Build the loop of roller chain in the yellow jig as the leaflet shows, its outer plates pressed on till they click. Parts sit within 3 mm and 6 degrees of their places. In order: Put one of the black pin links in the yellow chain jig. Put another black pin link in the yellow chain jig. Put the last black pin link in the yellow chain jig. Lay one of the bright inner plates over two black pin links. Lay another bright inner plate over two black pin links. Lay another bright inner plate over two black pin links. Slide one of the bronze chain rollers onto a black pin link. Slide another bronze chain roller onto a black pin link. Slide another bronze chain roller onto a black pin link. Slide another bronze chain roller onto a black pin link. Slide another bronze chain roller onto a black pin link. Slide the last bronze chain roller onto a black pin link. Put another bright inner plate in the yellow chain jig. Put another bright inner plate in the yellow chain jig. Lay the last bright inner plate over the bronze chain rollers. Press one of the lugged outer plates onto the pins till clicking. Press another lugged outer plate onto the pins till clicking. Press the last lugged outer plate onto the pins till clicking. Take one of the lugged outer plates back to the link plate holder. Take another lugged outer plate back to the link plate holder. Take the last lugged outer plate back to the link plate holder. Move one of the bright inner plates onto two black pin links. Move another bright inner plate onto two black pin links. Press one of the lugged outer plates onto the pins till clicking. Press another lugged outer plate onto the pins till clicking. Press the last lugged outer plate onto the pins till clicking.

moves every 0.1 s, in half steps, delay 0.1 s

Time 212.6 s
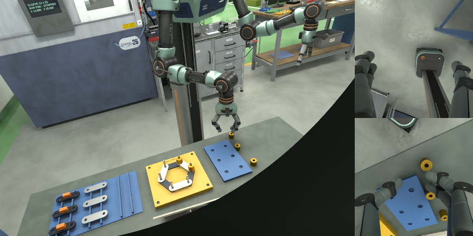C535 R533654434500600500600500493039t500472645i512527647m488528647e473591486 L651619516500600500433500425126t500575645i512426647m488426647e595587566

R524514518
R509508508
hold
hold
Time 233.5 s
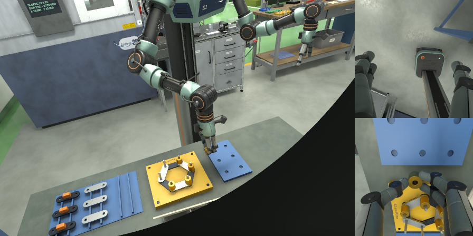C535 R506650402500600500532500405016t500483645i512516646m488517646e452575458 L650619516500600500433500425126t500575645i512426647m488426647e595587566

R394474456500512500500
R393474458500512500500
R392474457500512500500
R396476458500512500500
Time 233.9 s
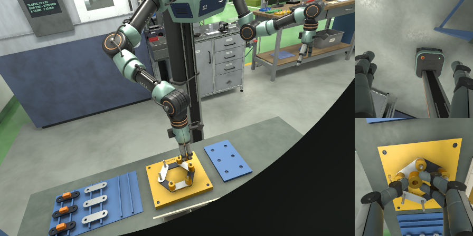C535 R482645392500600500522500402016t500483645i512516646m488517646e437554448 L650619516500600500433500425126t500575645i512426647m488426647e595587566

R407480463500512500500
R422490470500510500500
R439500476499506502500
R463510487
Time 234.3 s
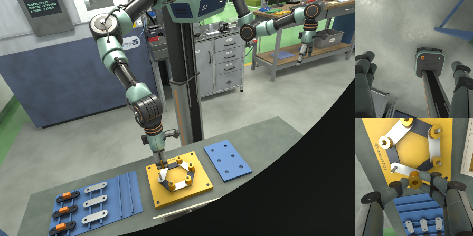C535 R463642384500600500514500401016t500483645i512516646m488517646e432538442 L650619516500600500433500425126t500575645i512426647m488426647e595587566

R481514497
R492508502
hold
hold
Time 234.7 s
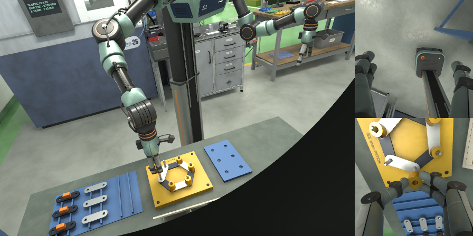C535 R459645382500600500514500401016t500483645i512516646m488517646e433542443 L650619516500600500433500425126t500575645i512426647m488426647e595587566

hold
hold
hold
R501496506
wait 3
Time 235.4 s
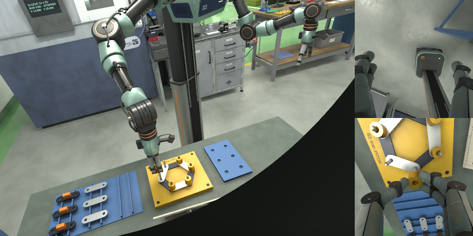C535 R459645382500600500514500401016t500483645i512516646m488517646e433542443 L650619516500600500433500425126t500575645i512426647m488426647e595587566

R501502503
R502510501
R501514503
R501516503
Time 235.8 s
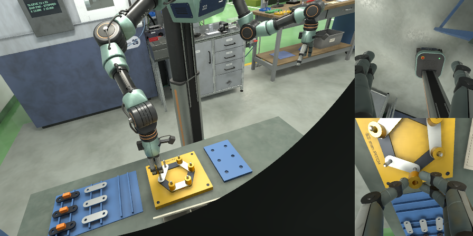C535 R459647382500600500514500401016t500483645i512516646m488517646e433544444 L650619516500600500433500425126t500575645i512426647m488426647e595587566

R501518503
R501522503
R501528503
R501532503
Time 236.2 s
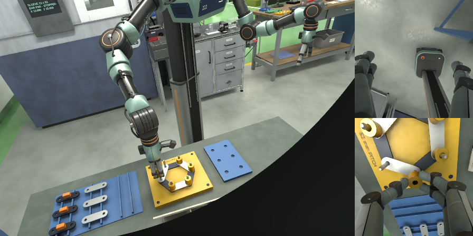C535 R459652382500600500514500401016t500483645i512516646m488517646e436551446 L650619516500600500433500425126t500575645i512426647m488426647e595587566

R501526503
R501516503
R499506504
hold
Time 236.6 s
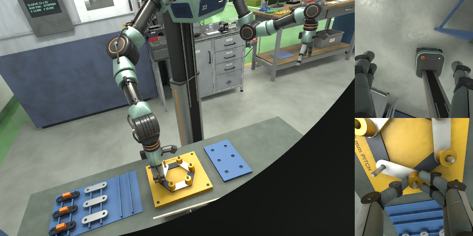C535 R459658382500600500514500401016t500483645i512516646m488516646e440558448 L650619516500600500433500425126t500575645i512426647m488426647e595587566

hold
Rt500505499i500496499m500496499
R501492503t500499500i500499500m500499500
R501480503t500499500i500502500m500502500
R505468503t500497500i500503500m500503500
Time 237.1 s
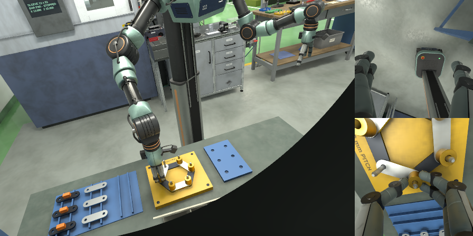C535 R459657382500600500514500401018t500483645i512517647m488517647e440557448 L650619516500600500433500425126t500575645i512426647m488426647e595587566

R528462512501498498500t500497500i500504500m500504500
R558464521501496498500t500492500i500508500m500508500
R590474531500492500500t500492500i500508500m500508500
R611484535500486500500t500493500
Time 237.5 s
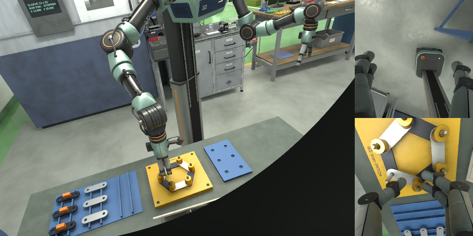C535 R468650385500600500517500401029t500477645i512522647m488523647e436552446 L650619516500600500433500425126t500575645i512426647m488426647e595587566

R620490539500484500500
R625492540500484500500
R625492540500486500500i500501500
R620490539500486500500
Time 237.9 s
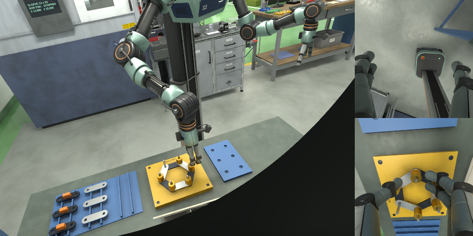C535 R495648393500600500528500404039t500472645i512527647m488527647e444564450 L651619516500600500433500425126t500575645i512426647m488426647e595587566

R622492540500484500500
R620492539500484500500
R622492540498484499500
R624492541498484499500
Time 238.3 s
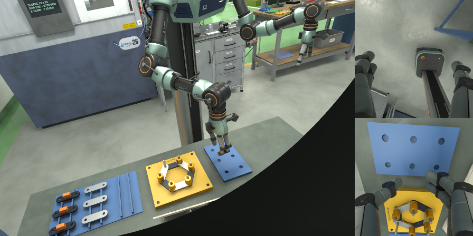C535 R522647401500600500539500408039t500472645i512527647m488527647e463579456 L650619516500600500433500425126t500575645i512426647m488426647e595587566

R619492541500486500500
R620492539500486500500
R620492539500484500500
R619492538500484500500
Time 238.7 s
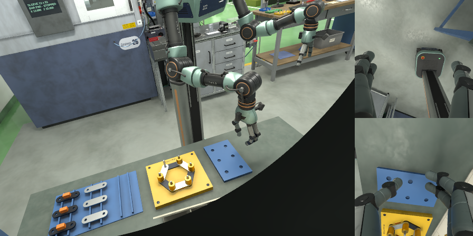C535 R549646409500600500549500413039t500472645i512527647m488527647e489588464 L651619516500600500433500425126t500575645i512426647m488426647e595587566

R617492537500486500500
R607492535500486500500
R592492532498488499500
R570494525498490499500
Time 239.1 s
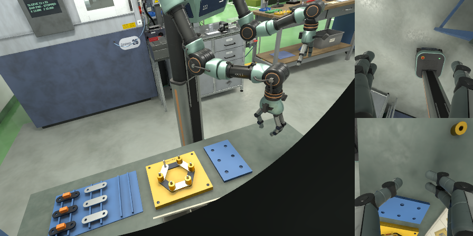C535 R574644417500600501559501419039t500472645i512527647m488527647e512585469 L651619516500600500433500425126t500575645i512426647m488426647e595587566

R547498517
R529498510501496498500
R511498505
hold
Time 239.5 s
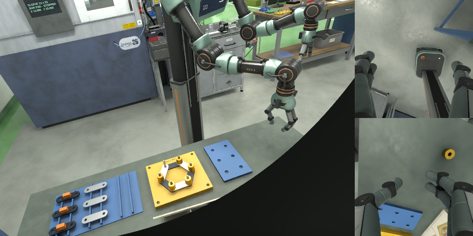C535 R584644420500600500562501422039t500472645i512527647m488527647e522582471 L651619516500600500433500425126t500575645i512426647m488426647e595587566

hold
hold
R499498502
B503497504
B511488516
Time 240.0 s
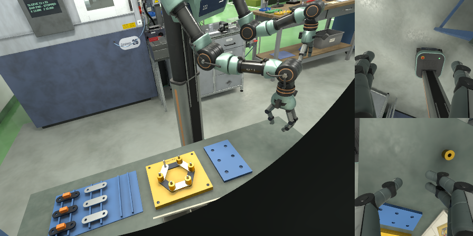C535 R584644420500600501562500422039t500472645i512527647m488527647e523582471 L651619516500600500433500425126t500575645i512426647m488426647e595587566

B522476530
R498502492500500500500 B529469539
B529469539
B525474533
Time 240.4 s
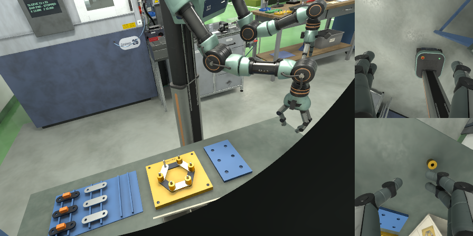C535 R594644415500600500568500427039t500472645i512527647m488527647e529581460 L653619516500600500439500420126t500575645i512426647m488426647e594586560

R498496506 B514485519
hold
hold
hold
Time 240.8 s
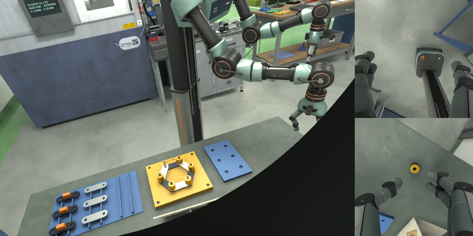C535 R604645408500600501573501431039t500472645i512527647m488527647e535582451 L656619513500600501445500417126t500575645i512426647m488426647e593587556

hold
hold
hold
hold
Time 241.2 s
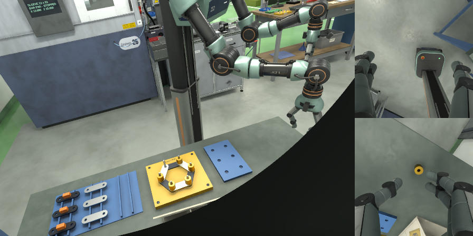C535 R603644411500600500573500431039t500472645i512527647m488527647e535582452 L655619515500600500445500417126t500575645i512426647m488426647e593587556

hold
hold
R497498505
R498514499
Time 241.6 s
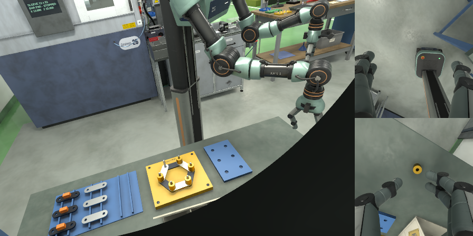C535 R603644410500600500573500431039t500472645i512527647m488527647e535582452 L655619514500600500445500417126t500575645i512426647m488426647e593587556

R500534493
R498554492
R498564492
R495562497
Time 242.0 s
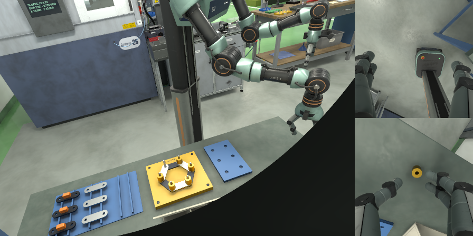C535 R603654408500600500573501431039t500472645i512527647m488527647e536581450 L656619514500600500445500417126t500575645i512426647m488426647e593587556

R496554499
R497540501
R497526501
R498512499
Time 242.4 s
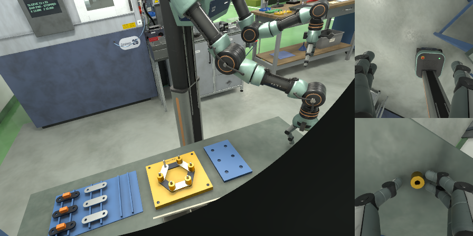C535 R603665408500600500573500431039t500472645i512527647m488527647e539578447 L655619514500600500445500417126t500575645i512426647m488426647e593587556

hold
hold
hold
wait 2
R497498501
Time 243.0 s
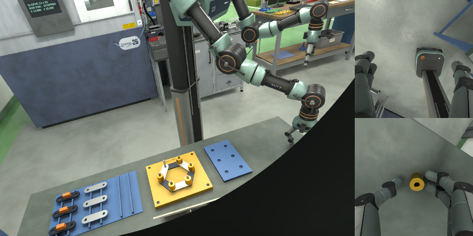C535 R603666408500600500573500431039t500472645i512527647m488527647e540577446 L655619514500600500445500417126t500575645i512426647m488426647e593587556

R496498499
hold
R497498501
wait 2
Rt500508500i500492500m500491500
Rt500512500i500488500m500488500
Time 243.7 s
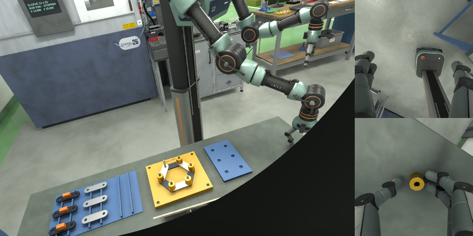C535 R603666408500600500573500431039t500472645i512527647m488527647e539577446 L656619514500600500445500417126t500575645i512426647m488426647e593587556

Rt500512500i500488500m500488500
Rt500509500i500491500m500492500
Rt500504499i500497499m500496499
Rt500507497i500495498m500494498
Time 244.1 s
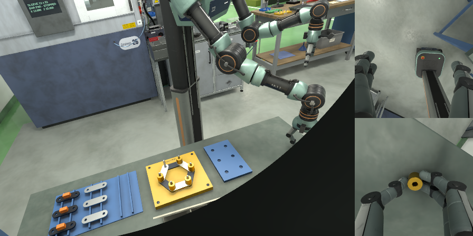C535 R603666407500600500573500431018t500482646i512517647m488517647e540577446 L656619514500600500445500417126t500575645i512426647m488426647e593587556

Rt500510495i500493496m500492496
hold
R497490501t500511496i500491497m500491497
R497476501
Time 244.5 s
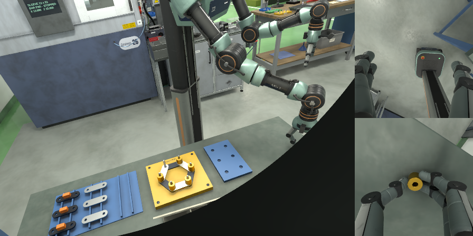C535 R603666408500600500573500431016t500483645i512516646m488516646e540577446 L656619514500600500445500417126t500575645i512426647m488426647e593587556

R487462506498502499500
R468448512
R447442518500504500500
R428444522500506500500
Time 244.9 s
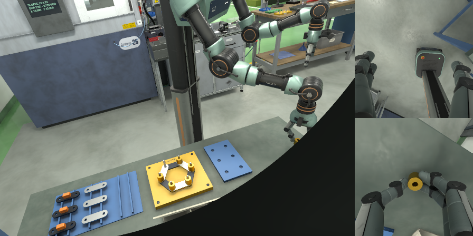C535 R600659409500600499572499431016t500483645i512516646m488516647e533582450 L656619514500600500445500417126t500575645i512426647m488426647e593587556

R419450525500508500500
R426458525502508501500
R438464521502506501500
R455474513501506503500
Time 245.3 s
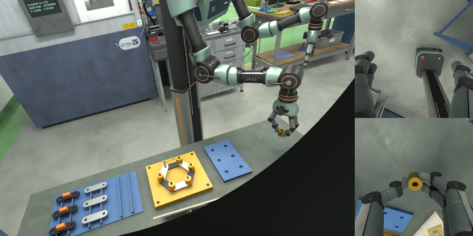C535 R584648414501600499568499427016t500483645i512516646m488516647e517590458 L655619514500600500445500417126t500575645i512426647m488426647e593587556

R472484510
R487492506
hold
hold
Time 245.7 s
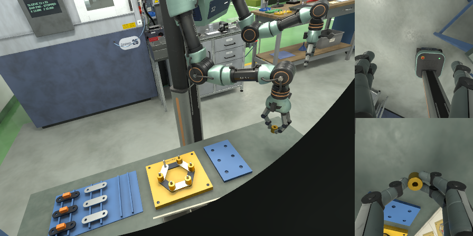C535 R578644416500600500566500425016t500483645i512516646m488516647e511592460 L656619514500600500445500417126t500575645i512426647m488426647e593587556

L497498501
hold
B499499500
B495495498
B489488495
B481481493
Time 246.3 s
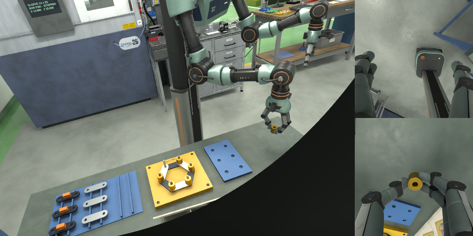C535 R577644415499600500566500425016t500483645i512516646m488516647e510591460 L655619514500600500444500417126t500575645i512426647m488426647e592587555

B474474491
B468468488
B463463486
B458459485
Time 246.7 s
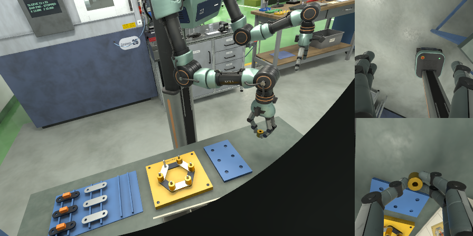C535 R558644411499600500564500423016t500483645i512516646m488516647e493592457 L639619507500600500442500418126t500575645i512426647m488426647e577587550

B455456484
B454455483
B452453482
B453454483
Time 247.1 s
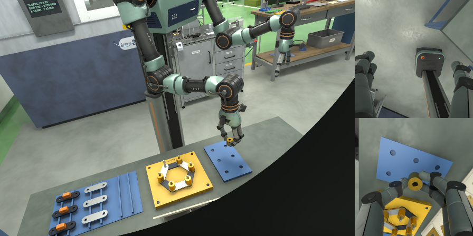C535 R526644404499600500560500420016t500483645i512516646m488516647e463592453 L611619496500600500438500421126t500575645i512426647m488426647e552587543

B455456483
B457458484
B462462486
B466466487
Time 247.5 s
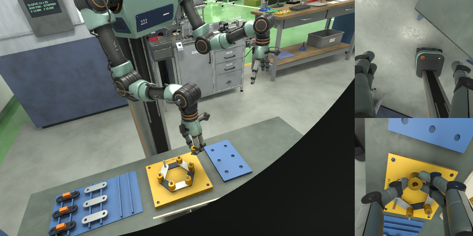C535 R491644398500600500556500417016t500483645i512516646m488516647e432591451 L581618486500600500434500425126t500575645i512426647m488426647e525587536

B472472489
B478479492
B485486495
B493493497
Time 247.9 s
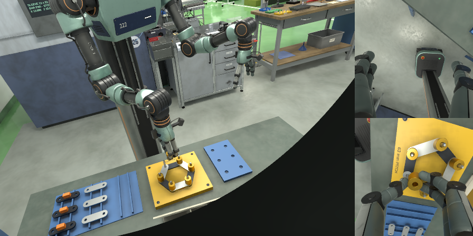C535 R468644396500600500553500415016t500483645i512516646m488516647e411591450 L561619480500600500432500427126t500575645i512426647m488426647e507586532

hold
hold
hold
hold
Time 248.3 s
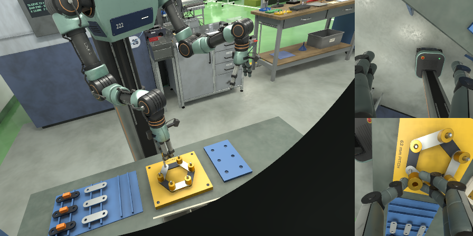C535 R466644396500600500553500415016t500483645i512516646m488516647e409591450 L560619479500600500431500427126t500575645i512426647m488426647e505586531

hold
hold
hold
hold
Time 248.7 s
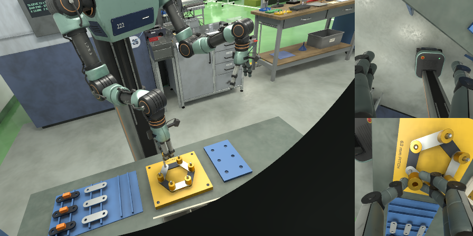C535 R466644396500600500553500415016t500483645i512516646m488516647e408592451 L559619480500600500431500427126t500575645i512426647m488426647e505587531

R501500503 L502500501
R495504504
R488508507500502500500
R484510509
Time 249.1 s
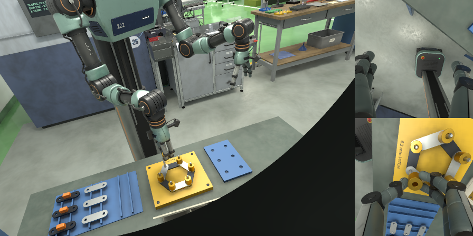C535 R466645396499600500553500415016t500483645i512516646m488516647e408592451 L560619480500600500431500427126t500575645i512426647m488426647e505587531

R486512507
R489514505
R496518502
R499520502
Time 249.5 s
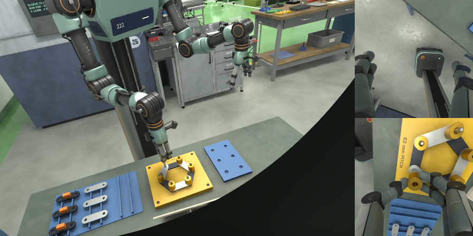C535 R463648397500600500552500415016t500483645i512516646m488516647e406592452 L559619480500600500431500427126t500575645i512426647m488426647e505587531

R499524502
R499532502
R499536502
R499528502
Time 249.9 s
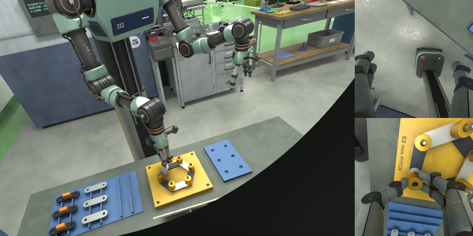C535 R463654397499600500552500414016t500483645i512516646m488516647e406592452 L559619480500600500431500427126t500575645i512426647m488426647e505587531

R499520502
R499510502
hold
hold
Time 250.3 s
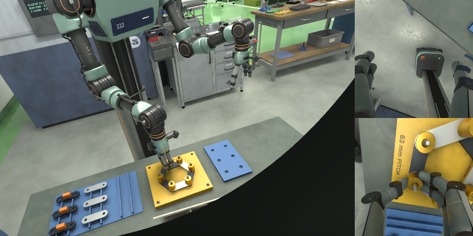C535 R463659397499600500552500414016t500483645i512516646m488516647e406592452 L559619480500600500431500427126t500575645i512426647m488426647e505587531

Rt500506498i500496499m500495498
R499496502t500499500i500499500m500499500
R499484502t500498500i500501500m500502500
R499472502t500497500i500503500m500503500
R499462502t500497500i500504500m500504500
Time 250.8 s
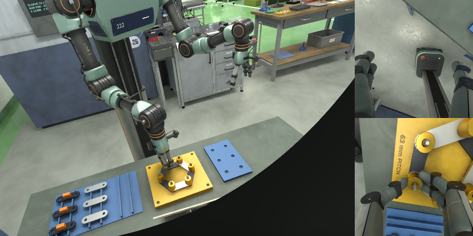C535 R463658397499600500552500414019t500481646i512517647m488517647e406592452 L559619480500600500431500427126t500575645i512426647m488426647e505587531

R499458502t500493500i500508500m500508500
R499468502t500492500i500509500m500509500
R497478501
R497488501
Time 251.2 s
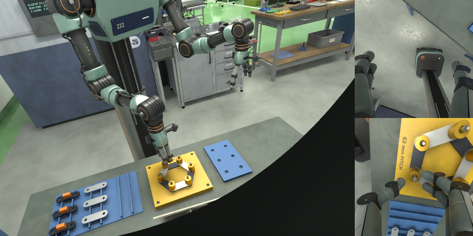C535 R463650398500600500552500415032t500475646i512523647m488524647e405592452 L559619480500600500431500427126t500575645i512426647m488426647e505587531

hold
Rt500499500
hold
R497498501t500496500i500504500m500503500
R488490497t500488500i500512500m500512500
